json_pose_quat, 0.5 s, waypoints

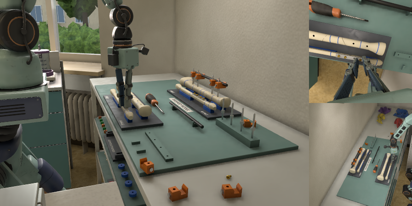R 346 67 79, 1 -1 -100, 42 -91 1, 16. Base. Camera 130 -842 357, 32 90 -29, 94 -34 0
{"arm": {"position": [0.346, 0.067, 0.079], "rotation": [0.005, 0.977, 0.213, 0.002], "gripper": 0.016}, "base": [0.000, 0.000, 0.000]}

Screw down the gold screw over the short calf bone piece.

{"arm": {"rotation": [0.005, 0.952, 0.305, 0.002], "gripper": 0.000}}
